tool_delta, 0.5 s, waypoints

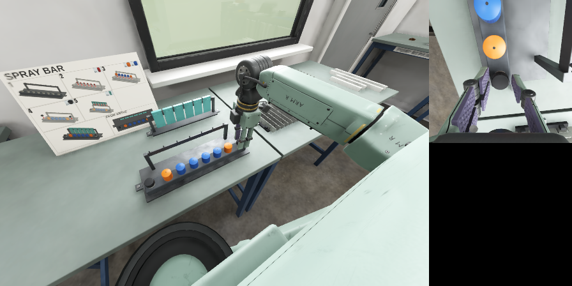R 97 392 368, 0 100 0, -36 0 93, 37. Base. Camera 452, 0 74 67, 100 0 0

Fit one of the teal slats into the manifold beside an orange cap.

R527523430500500438491 B500500500
